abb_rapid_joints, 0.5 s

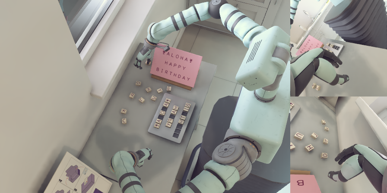R joints 70 57 -79 79 117 -44 -20, 567 -199 98, -1 -1 -100, 56 83 -1, 31, tips 13 17 104, 18 61 105, 3 61 105. L joints 60 81 -75 109 143 -69 -68, 365 263 117, 0 0 -100, 34 94 0, 32, tips 13 -17 104, 18 -61 105, 3 -62 105. Torso joints 287. Base. Camera 134 608 1403, 24 -43 -87, -92 -39 -6
T_ROB_R: MoveAbsJ [69.9,56.9,-78.6,78.7,116.9,-44.1,-19.9], vmax, fine, tool0;
T_ROB_R: g_MoveTo 31.4;
T_ROB_R: Set_thumb [13.3,17.0,104.3];
T_ROB_R: Set_index [17.9,60.8,105.5];
T_ROB_R: Set_middle [3.2,61.2,105.3];
T_ROB_L: MoveAbsJ [60.2,80.7,-75.2,108.5,142.6,-68.9,-67.6], vmax, fine, tool0;
T_ROB_L: g_MoveTo 31.7;
T_ROB_L: Set_thumb [12.7,-17.3,104.5];
T_ROB_L: Set_index [17.7,-61.5,105.3];
T_ROB_L: Set_middle [3.2,-61.8,105.1];
Set_torso [287.3];
Set_base [0.0,0.0,0.0];

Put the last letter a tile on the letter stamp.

T_ROB_R: MoveAbsJ [62.2,48.1,-64.8,49.2,140.1,-72.2,-59.9], vmax, fine, tool0;
T_ROB_R: g_MoveTo 31.3;
T_ROB_R: Set_thumb [13.2,17.1,104.3];
T_ROB_R: Set_index [18.0,61.2,104.7];
T_ROB_R: Set_middle [3.2,61.4,104.7];
T_ROB_L: MoveAbsJ [60.2,80.8,-75.2,108.6,142.6,-68.9,-67.5], vmax, fine, tool0;
T_ROB_L: g_MoveTo 31.9;
T_ROB_L: Set_thumb [12.9,-17.2,104.5];
T_ROB_L: Set_index [17.8,-61.2,105.4];
T_ROB_L: Set_middle [3.2,-62.3,105.1];
Set_base [0.2,0.1,0.0];
